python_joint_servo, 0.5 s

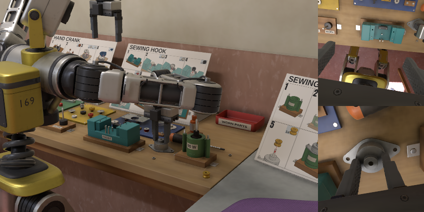R joints 78 50 -88 119 -100 87 62, 373 -176 39, 0 0 -100, 12 -99 0, 34. L joints 142 21 -103 93 -42 96 -112, 347 52 367, 0 0 -100, 0 -100 0, 110. Torso joints 375. Base. Camera -675 -1096 608, 71 63 -31, 66 -75 0
right.servo_j([1.361, 0.875, -1.542, 2.076, -1.751, 1.519, 1.078])
right.gripper.move(0.034)
left.servo_j([2.481, 0.369, -1.800, 1.615, -0.730, 1.675, -1.949])
left.gripper.move(0.110)
torso.move(0.375)
base.move(0.000, 0.000, 0.000)

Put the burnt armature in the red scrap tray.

right.servo_j([1.382, 0.895, -1.519, 2.097, -1.725, 1.531, 1.058])
left.servo_j([2.481, 0.369, -1.799, 1.616, -0.729, 1.675, -1.949])
